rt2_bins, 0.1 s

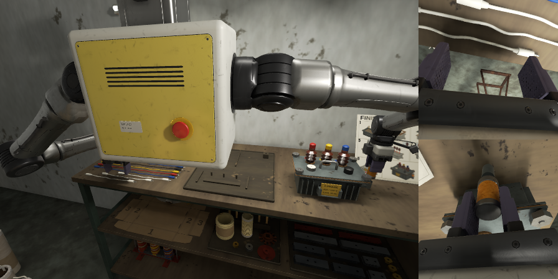R 401 -668 128, 0 0 -100, -100 3 0, 30. L 311 441 60, 0 0 -100, 0 -100 0, 94. Base. Camera -451 -207 573, 90 22 -38, 22 -97 -4

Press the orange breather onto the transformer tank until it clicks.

0 129 128 126 128 128 128 255 128 128 128 128 128 128 0 128 128 128
